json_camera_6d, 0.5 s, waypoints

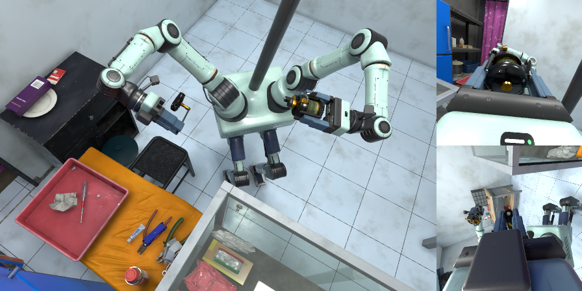R -122 -54 855, 80 54 27, -51 35 79, 17. L 251 -110 807, -95 -29 -13, 21 -88 43, 76. Camera 1158, 4 -47 -88
{"right": {"position": [-0.122, -0.054, 0.855], "rotation": [-0.328, 0.764, -0.555, -0.507, 0.353, 0.786], "gripper": 0.017}, "left": {"position": [0.251, -0.110, 0.807], "rotation": [0.243, -0.384, -0.891, 0.207, -0.877, 0.434], "gripper": 0.076}}

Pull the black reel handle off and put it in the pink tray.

{"right": {"position": [-0.290, 0.058, 0.926], "rotation": [-0.577, 0.708, -0.408, -0.669, -0.123, 0.733], "gripper": 0.000}, "left": {"position": [0.251, -0.111, 0.806], "rotation": [0.246, -0.383, -0.890, 0.208, -0.876, 0.434], "gripper": 0.037}}
